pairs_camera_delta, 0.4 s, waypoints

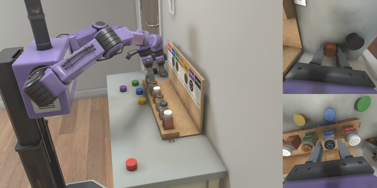R 51 -100 1345, 25 84 49, -15 -46 87, 48. L 132 -134 1577, 26 84 48, -15 -46 88, 39. Base. Camera 660, -7 -88 -47

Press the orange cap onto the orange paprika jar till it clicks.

R: position x=-3 y=-27 z=-22 | L: position x=-6 y=-26 z=-34 rotation rx=+0.0 ry=+0.5 rz=+0.3 grip=-39 | base forward=+0 left=+0 turn_left=+0.0
